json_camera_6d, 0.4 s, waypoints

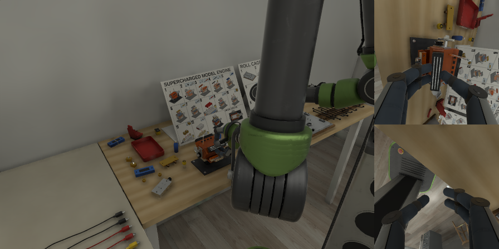R 304 119 943, 20 87 45, 22 -49 84, 26, tips 0 -22 145, 12 20 146, -12 21 146. L 115 78 908, -34 37 86, -40 -89 22, 12, tips 0 14 144, 12 -15 146, -12 -15 146. Base. Camera 1421, -3 -87 -50
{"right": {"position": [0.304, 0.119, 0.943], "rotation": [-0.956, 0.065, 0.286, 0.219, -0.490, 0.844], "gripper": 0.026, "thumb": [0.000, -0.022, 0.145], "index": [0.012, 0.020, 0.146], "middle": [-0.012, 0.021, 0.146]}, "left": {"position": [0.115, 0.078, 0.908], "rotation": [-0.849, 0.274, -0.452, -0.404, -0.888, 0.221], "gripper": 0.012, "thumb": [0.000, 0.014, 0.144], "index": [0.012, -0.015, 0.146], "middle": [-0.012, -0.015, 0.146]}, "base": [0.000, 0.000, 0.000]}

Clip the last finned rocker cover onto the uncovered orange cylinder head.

{"right": {"position": [0.304, 0.119, 0.943], "rotation": [-0.956, 0.065, 0.286, 0.219, -0.490, 0.844], "gripper": 0.026, "thumb": [0.000, -0.023, 0.145], "index": [0.012, 0.020, 0.146], "middle": [-0.012, 0.021, 0.146]}, "left": {"position": [0.113, 0.080, 0.912], "rotation": [-0.850, 0.271, -0.452, -0.404, -0.885, 0.229], "gripper": 0.001, "thumb": [0.000, -0.010, 0.131], "index": [0.012, 0.008, 0.136], "middle": [-0.012, 0.009, 0.135]}, "base": [0.000, 0.000, 0.000]}
